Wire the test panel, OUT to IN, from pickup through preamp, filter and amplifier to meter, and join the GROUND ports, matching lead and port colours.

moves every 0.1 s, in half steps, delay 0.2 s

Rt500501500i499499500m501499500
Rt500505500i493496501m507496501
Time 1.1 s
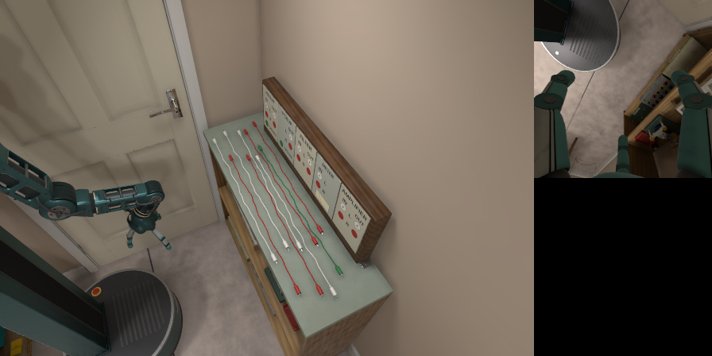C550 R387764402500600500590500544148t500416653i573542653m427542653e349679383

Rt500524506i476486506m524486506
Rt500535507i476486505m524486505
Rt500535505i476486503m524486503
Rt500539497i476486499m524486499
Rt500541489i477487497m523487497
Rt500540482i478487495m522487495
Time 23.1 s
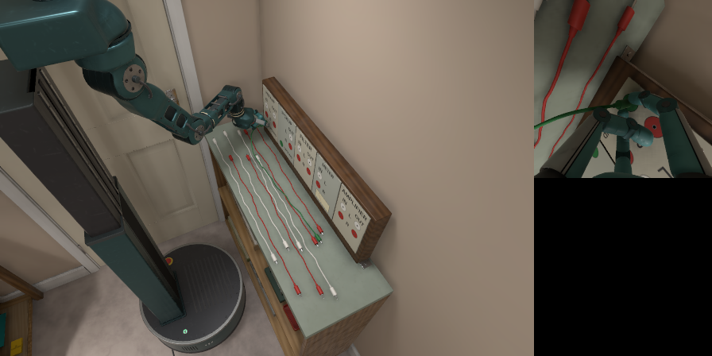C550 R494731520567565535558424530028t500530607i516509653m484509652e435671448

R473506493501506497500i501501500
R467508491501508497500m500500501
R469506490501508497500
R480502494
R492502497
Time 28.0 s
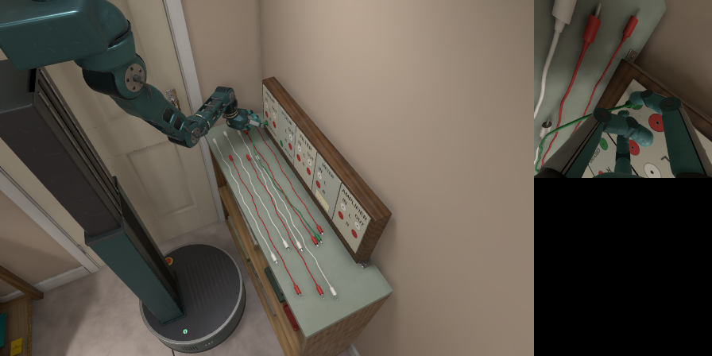C550 R489731519570564531558423526029t500530606i517510653m483510653e431673446

hold
R489482494
R476464491500496500500
R462460493500482500500
R454470501500464500500
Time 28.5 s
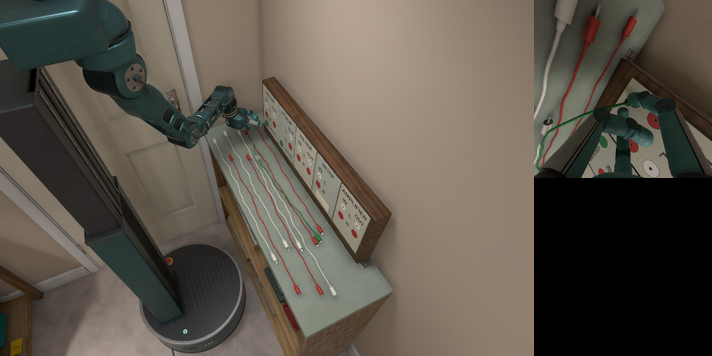C550 R487728518570564532558423527025t500530606i514508653m486508653e430674444

R457484513500450500500
R468498521500444500500
R479506527500440500500
R488512527500438500500
R495520524500438500500
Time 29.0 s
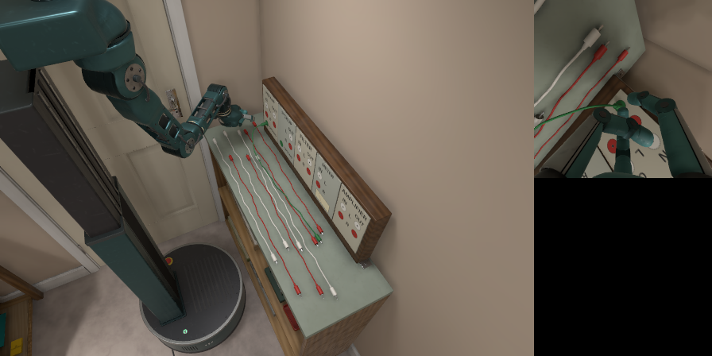C550 R477724522550564558542423548025t500530606i514508653m486508653e427677437

R498528516500440500500
R498536510500438500500
R499540507500440500500
R498544505500444500500
R495546504500452500500
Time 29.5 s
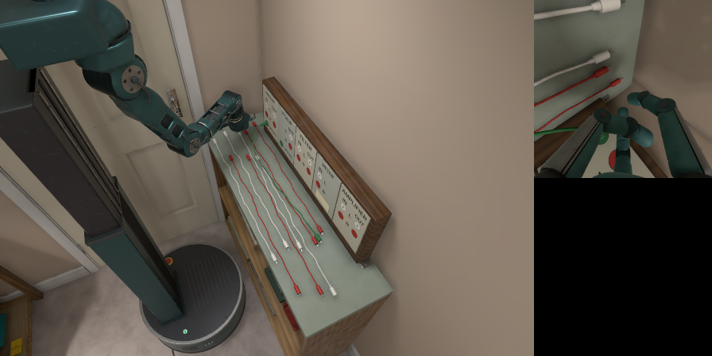C550 R475731526517564575514423563025t500530606i514508653m486508653e432676438

R496550502499468498500
R496546502499484498500
R498528501500494500500
hold
hold
